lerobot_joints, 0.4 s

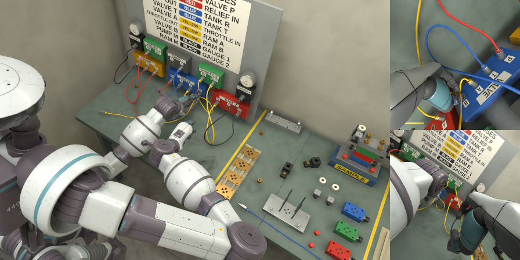R joints 68 66 -79 140 -5 -73 88, 572 -201 948, 43 1 -90, 90 0 43, 19, tips 24 31 133, 26 86 135, 9 55 93. L joints 35 -21 -12 93 -21 -61 173, 830 -75 901, 97 -24 -3, 0 -14 99, 0, tips 24 -51 150, 35 -80 155, 8 -61 150. Torso joints 500. Base. Camera -68 -651 2067, 50 32 -80, 56 -83 2
{"right_j1.pos": 67.5, "right_j2.pos": 66.2, "right_j3.pos": -79.2, "right_j4.pos": 140.0, "right_j5.pos": -5.4, "right_j6.pos": -72.9, "right_j7.pos": 87.6, "right_grip.pos": 16, "right_thumb_x.pos": 24.1, "right_thumb_y.pos": 30.8, "right_thumb_z.pos": 133.0, "right_index_x.pos": 25.5, "right_index_y.pos": 86.0, "right_index_z.pos": 134.9, "right_middle_x.pos": 8.8, "right_middle_y.pos": 54.7, "right_middle_z.pos": 92.6, "left_j1.pos": 35.0, "left_j2.pos": -21.1, "left_j3.pos": -12.2, "left_j4.pos": 93.4, "left_j5.pos": -20.6, "left_j6.pos": -60.6, "left_j7.pos": 173.0, "left_grip.pos": 0, "left_thumb_x.pos": 24.0, "left_thumb_y.pos": -51.4, "left_thumb_z.pos": 150.2, "left_index_x.pos": 34.7, "left_index_y.pos": -80.0, "left_index_z.pos": 154.9, "left_middle_x.pos": 8.2, "left_middle_y.pos": -61.1, "left_middle_z.pos": 150.3, "t1.pos": 499.5, "forward.pos": 0.0, "left.pos": 0.0, "turn_left.pos": 0.0}

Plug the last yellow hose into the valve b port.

{"right_j1.pos": 67.5, "right_j2.pos": 66.2, "right_j3.pos": -79.2, "right_j4.pos": 140.0, "right_j5.pos": -5.4, "right_j6.pos": -72.9, "right_j7.pos": 87.7, "right_grip.pos": 16, "right_thumb_x.pos": 24.1, "right_thumb_y.pos": 30.7, "right_thumb_z.pos": 133.0, "right_index_x.pos": 25.2, "right_index_y.pos": 86.3, "right_index_z.pos": 134.7, "right_middle_x.pos": 8.8, "right_middle_y.pos": 54.5, "right_middle_z.pos": 92.1, "left_j1.pos": 35.1, "left_j2.pos": -21.0, "left_j3.pos": -12.2, "left_j4.pos": 93.2, "left_j5.pos": -20.2, "left_j6.pos": -60.4, "left_j7.pos": 172.8, "left_grip.pos": 22, "left_thumb_x.pos": 21.3, "left_thumb_y.pos": -36.7, "left_thumb_z.pos": 153.3, "left_index_x.pos": 33.9, "left_index_y.pos": -78.7, "left_index_z.pos": 154.4, "left_middle_x.pos": 9.3, "left_middle_y.pos": -87.9, "left_middle_z.pos": 155.3, "t1.pos": 499.6, "forward.pos": 0.0, "left.pos": 0.0, "turn_left.pos": 0.0}
